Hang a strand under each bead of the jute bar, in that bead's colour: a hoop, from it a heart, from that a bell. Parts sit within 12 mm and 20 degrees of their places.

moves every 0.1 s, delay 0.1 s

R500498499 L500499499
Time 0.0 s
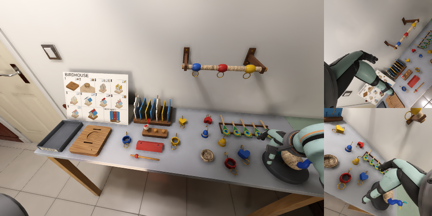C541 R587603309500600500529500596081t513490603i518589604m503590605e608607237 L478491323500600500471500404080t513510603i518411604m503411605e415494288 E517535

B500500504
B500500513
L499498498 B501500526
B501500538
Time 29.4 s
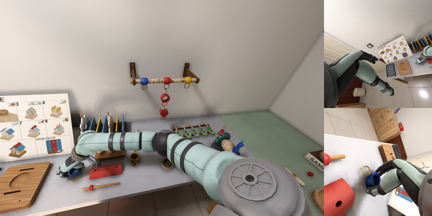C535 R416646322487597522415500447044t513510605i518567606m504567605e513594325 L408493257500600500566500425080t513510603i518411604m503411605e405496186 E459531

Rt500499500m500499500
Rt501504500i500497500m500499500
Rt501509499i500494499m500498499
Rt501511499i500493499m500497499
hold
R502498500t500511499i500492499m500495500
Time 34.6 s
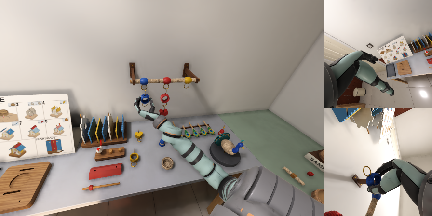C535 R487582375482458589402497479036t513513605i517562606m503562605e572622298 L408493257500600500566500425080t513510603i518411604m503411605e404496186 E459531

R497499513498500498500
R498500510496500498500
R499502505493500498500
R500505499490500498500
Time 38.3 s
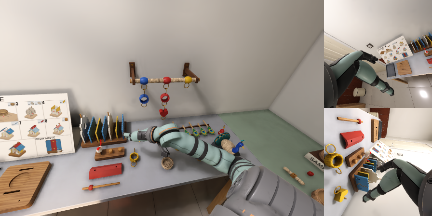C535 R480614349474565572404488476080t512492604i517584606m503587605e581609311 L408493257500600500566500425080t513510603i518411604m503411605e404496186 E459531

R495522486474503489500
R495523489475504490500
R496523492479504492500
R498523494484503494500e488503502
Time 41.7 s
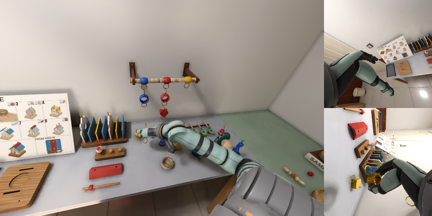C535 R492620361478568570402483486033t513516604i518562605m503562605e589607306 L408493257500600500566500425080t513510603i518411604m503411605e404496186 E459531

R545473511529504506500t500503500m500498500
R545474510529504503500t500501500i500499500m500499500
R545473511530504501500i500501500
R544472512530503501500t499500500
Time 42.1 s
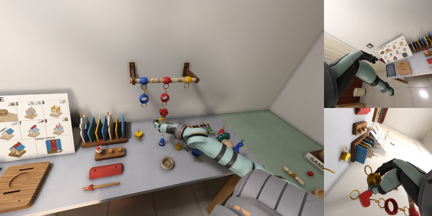C535 R508608366476536590403481482034t513515604i518562605m503562605e603604290 L408493257500600500566500425080t513510603i518411604m503411605e404496186 E459531

R542471514530502499500
R539471517529502498500t499502500i500497500m500498500
R534470520527502498500t500505500i500496500m500497500
R528471523525501497500t500507499i500495499m500497499
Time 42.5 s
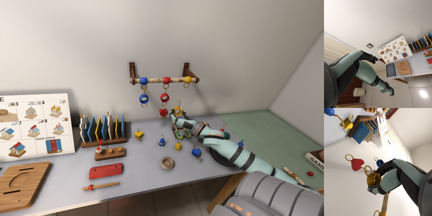C535 R529593374479489597403491478036t512514605i518563605m503562605e610598282 L408493258500600500566500425080t513510603i518411604m503411605e404496186 E459531

R520477524520501497500t500505499i500497499
R512483521513501498500t500504499i500498500e497495517
R505490515507500499500t500503499i500499500e497495514
R501495508503500500500t500503500e497499509
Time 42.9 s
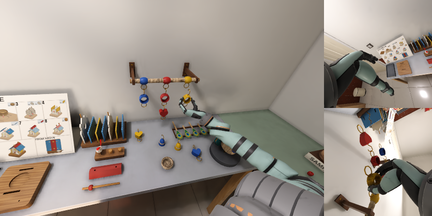C535 R538582384479462590403501478034t512514604i518561605m503561605e610595288 L408493258500600500566500425080t513510603i518411604m503411605e404496186 E459531

R500497502m500499500
hold
Rt501504500
Rt501503500
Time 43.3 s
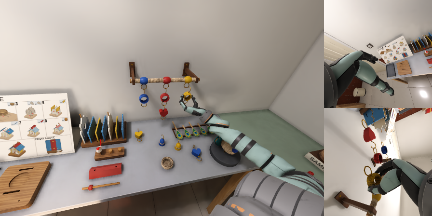C535 R538581386479459589403502477035t512514605i518562605m503561605e610594290 L408492257500600500566500425080t513510603i518411604m503411605e404496186 E459531

R500499500i500499500
R499499502501500500500t500502500
R497499505
R496499509502500500500i500499500
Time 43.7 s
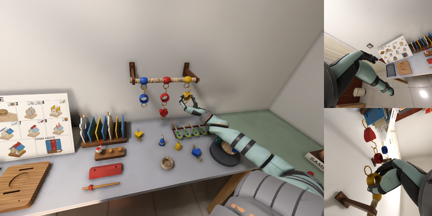C535 R538581387479459589403502478035t513514605i518562605m503562605e609595291 L408493257500600500566500425080t513510603i518411604m503411605e404496186 E459531

R495499512
R496500511499500500500
R498502508495500499500
R500503502491500498500
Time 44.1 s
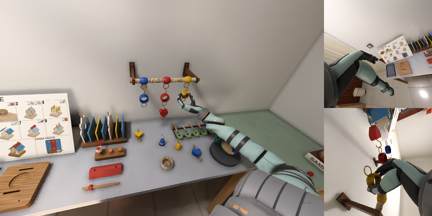C535 R536582392479458588403502477036t513513605i518562605m503562605e606595295 L408493257500600500566500425080t513510603i518411604m503411605e404496186 E459531

R501504497490500498500
R500503495492500498500
R500501496495500498500
R500500498497500499500
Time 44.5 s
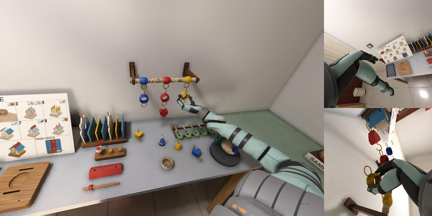C535 R536585393478471593403502477036t513513605i518562605m503562605e609590296 L408492257500600500566500425080t513510603i518411604m503411605e404496186 E459531

hold
hold
R500498498
hold
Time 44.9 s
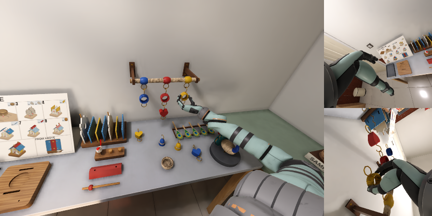C535 R536585393477473594403502477036t513513605i518562605m503562605e610589296 L408493257500600500566500425080t513510603i518411604m503411605e404496186 E459531

R500499498t500501500i500499500m500499500
Rt500499500i500501500m500501500
R500499499t500498500i500502500m500502500
Rt500498500i500503500m500502500
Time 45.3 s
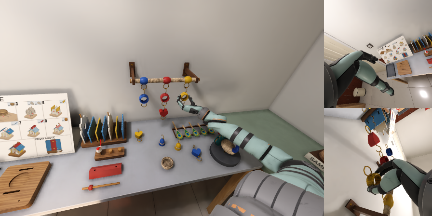C535 R536585392477473594403502477036t513513605i518562605m503562605e610589296 L408493257500600500566500425080t513510603i518411604m503411605e404496186 E459531

Rt500497500i500503500m500503500
Rt500495500i500506500m500507500
Rt500492500i500509500m500510500
Rt500495500
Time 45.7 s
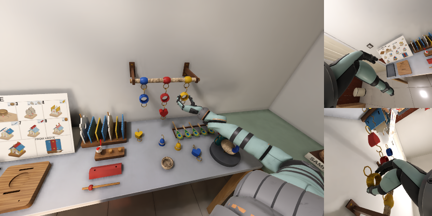C535 R536586393477473594403502477044t513510605i518566605m503566605e610589296 L408493257500600500566500425080t513510603i518411604m503411605e404496186 E459531

hold
R500498498
hold
hold
R501498495t500496500i500504500m501504500
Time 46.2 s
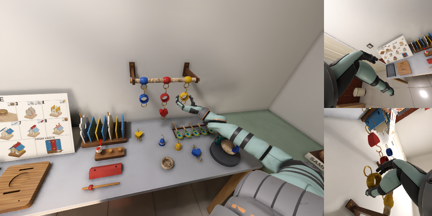C535 R536586392477473594403502477056t512505605i518573605m503574605e610589296 L408493257500600500566500425080t513510603i518411604m503411605e404496186 E459531

R502497490t500491500i500510500m501510500
R503497483501501502500t500487499i500511500m500514500
R503495477502501504500
R500493476503501509500i500505499
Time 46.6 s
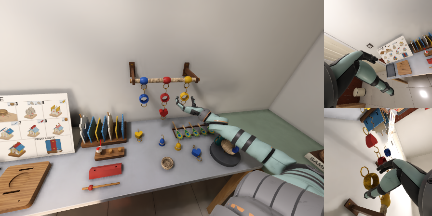C535 R537585389478473594403501478073t512496605i518583606m504582606e611591292 L408493257500600500566500425080t513510603i518411604m503411605e404496186 E459531

R495491478505502515500
R489490485507503521500
R483490491508503526500
R479492494507502527500
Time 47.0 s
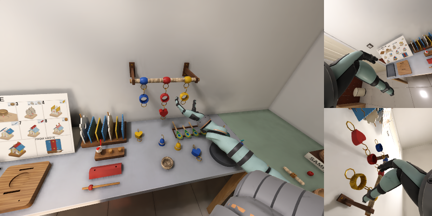C535 R535582380488463592404481480081t512491604i518587605m503588605e603607283 L408493258500600500566500425080t513510603i518411604m503411605e404496186 E459531

R478495494506501528500e444540497
R477497494505500528500e442532498
R477499495504499528500
R477502496503498528500
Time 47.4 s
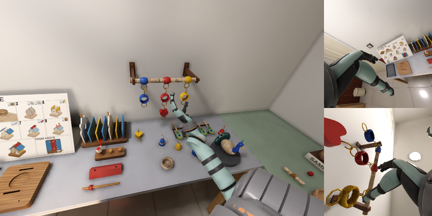C535 R527580378508454589420444479081t512491604i518587605m503588605e578626280 L408493257500600500566500425080t513510603i518411604m503411605e404496186 E459531

R476504496502497528500
R476505496500496528500e452508501
R476506497498495528500e463503504
R477508497496495528500e472499507
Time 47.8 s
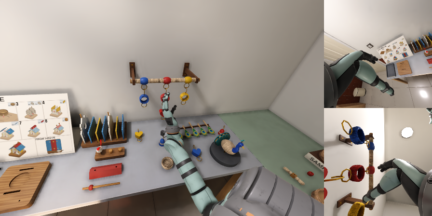C535 R517583376524459588452416475081t512491604i518587605m503588605e555632280 L408493257500600500566500425080t513510603i518411604m503411605e404496186 E459531

R478509497495495527500e476498509
R479511498493495526500e478498509
R479512498491495526500e479497508
R479512498489495526500e481496508
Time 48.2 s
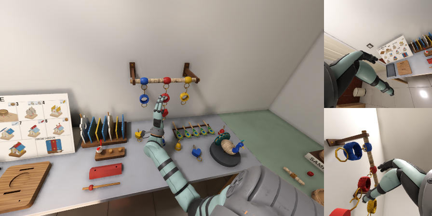C535 R507588376530478593492402480081t512491604i518587605m503588605e543632283 L408493257500600500566500425080t513510603i518411604m503411605e404496186 E459531

R480513499487495525500e483496509
R481514500485496523500e483495509
R482515500483497522500e483494510
R483516500481499522500e484493512
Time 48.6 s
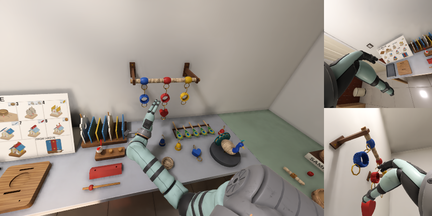C535 R497596376526508596531405499081t512491604i518587605m503588605e536630287 L408493257500600500566500425080t513510603i518411604m503411605e405496186 E459531

R484516501480500521500e483492514
R485516502480501520500e483491515
R487517503479502519500e483489517
R488517503478504518500e483487519
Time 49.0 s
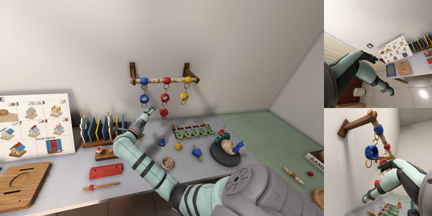C535 R490604376519538590556420522081t512491604i518587605m503588605e529627293 L408493257500600500566500425080t513510603i518411604m503411605e405496186 E459531

R489517503478506517500e482485521
R490517504477508516500e482483522
R491517505477509516500e480482518
R492518505478510516500e476482511
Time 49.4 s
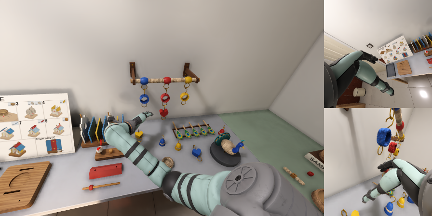C535 R484614377509573568578453540081t512491604i518587605m503588605e521620302 L408493257500600500566500425080t513510603i518411604m503411605e405496186 E459531

R492519504479512515500e474481507
R493520504480512513500
R495521505481511512500
R496521504485509510500
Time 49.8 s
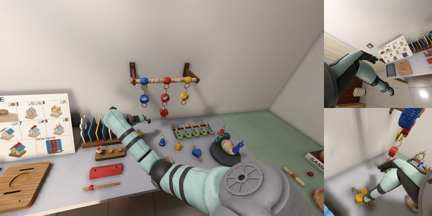C535 R479625379500592540592485535081t512491604i518587605m503588605e511612306 L408493257500600500566500425080t513510603i518411604m503411605e405496186 E459531

R497520503490507507500
R500515502495504503500
R501509501499501501500
hold
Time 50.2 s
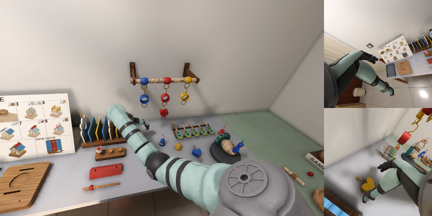C535 R477634380494597525597500526081t512491604i518587605m503588605e508607310 L408493257500600500566500425080t513510603i518411604m503411605e405496185 E459531

hold
hold
R501499500
hold
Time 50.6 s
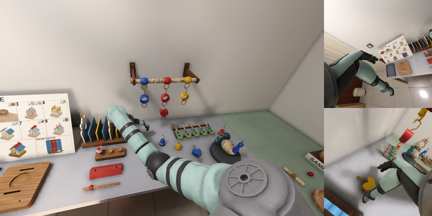C535 R477635380493597525596500526081t512491604i518587605m503588605e508607310 L408493257500600500566500425080t513510603i518411604m503411605e405496186 E459531

hold
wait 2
R502498499
hold
hold
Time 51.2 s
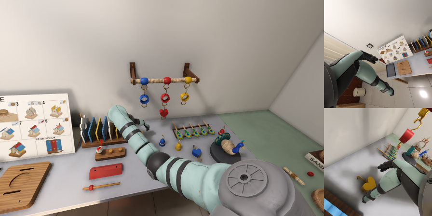C535 R477635381493597525596500526081t512491604i518587605m503588605e508607310 L408493257500600500566500425080t513510603i518411604m503411605e405496186 E459531

hold
R501507500t500508501i499492501m500495500
R501516502t500513501i499487501m500489500
R501520503t500513500i500487500m500489499
R501519502t500510500i500490500m500489500
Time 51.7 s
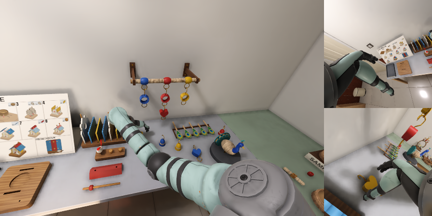C535 R477639381494597525596500526072t513498605i518580606m503584605e509607310 L408493257500600500566500425080t513510603i518411604m503411605e405496186 E459531

R501514501t500510500i500490500m500488500
R501508500t500512500i500488500m500488500
R501503500t500505500i500494500m500488500
Rt500504500i500495500m500495500
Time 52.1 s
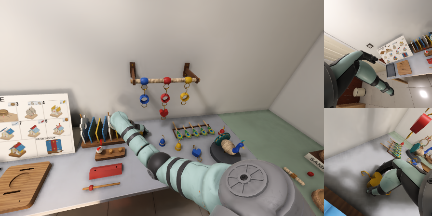C535 R477646382493597525596500526045t513511605i518567606m503569605e509607310 L408493257500600500566500425080t513510603i518411604m503411605e405496185 E459531

Rt500500499i500498500m500501500
Rt500505499i500496499m500500499
R501498499t500510499i500494499m500498499
R501495499t501512499i500493499m500496499
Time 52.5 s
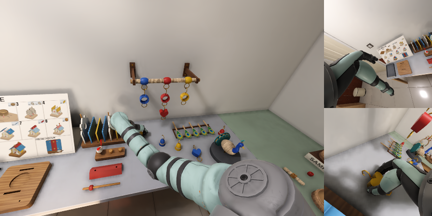C535 R477647382493597525596500526041t513511604i518565605m503566605e508607310 L408493257500600500566500425080t513510603i518411604m503411605e405496186 E459531

R501491499t501511499
R503483497502500501500t501511499i500491499m500495500e505503501
R505475495504500503500
R508472492509501506500
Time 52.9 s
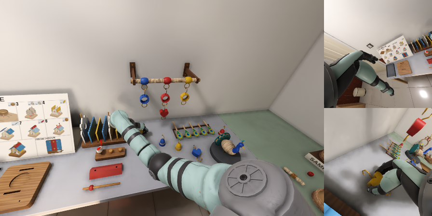C535 R478642382492596527596501526040t513512605i518564605m503565605e510608310 L408493257500600500566500425080t513510603i518411604m503411605e405496185 E459531

R513471488515503508500
R518474485520504510500
R522478485524505512500
R525481486526505512500e544523488
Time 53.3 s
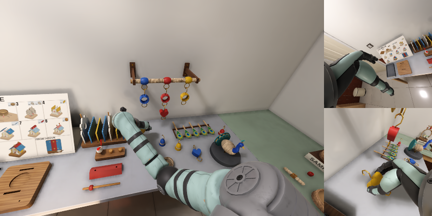C535 R484630377481584550597508524040t513512605i518563606m503565606e517618303 L408493257500600500566500425080t513510603i518411604m503411605e405496186 E459531

R528483487526506512500e552517497
R530485489526506511500e546514491
R532485491526506510500e541511486
R534485493527507509500e543507489
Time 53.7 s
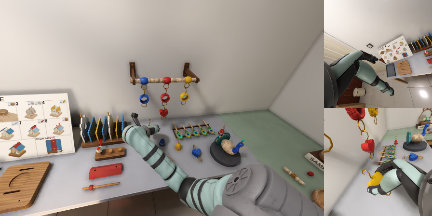C535 R494622373474558577597516521040t513512605i518563606m503565606e537626298 L408493257500600500566500425080t513510603i518411604m503411605e405496186 E459531

R537485494528507507500e545502493
R540485497528506505500e547498496
R543485500528506503500e547493499
R545486504528505501500
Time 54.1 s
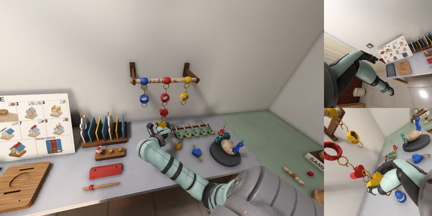C535 R512614372478513597596518519040t513512605i518563606m503565606e558628294 L408493257500600500566500425080t513510603i518411604m503411605e404496186 E459531

R546485508528503498500
R545484514527502496500
R541484519525501495500
R530487522520500496500
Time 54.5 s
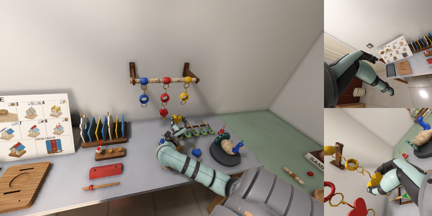C535 R532606377481473595598506521040t513512605i518563606m503565606e578620296 L408493257500600500566500425080t513510603i518411604m503411605e404496186 E459531

R519491521513500497500
R509494516506500498500
R502496509502500499500
R500497503
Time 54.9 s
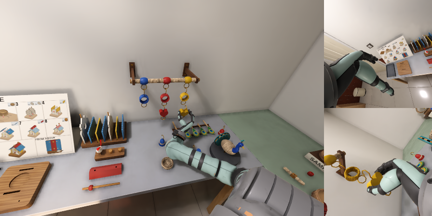C535 R539603385479459589598498522040t513512605i518563606m503565606e584614302 L408493257500600500566500425080t513510603i518411604m503411605e404496186 E459531

hold
hold
hold
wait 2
R499499499
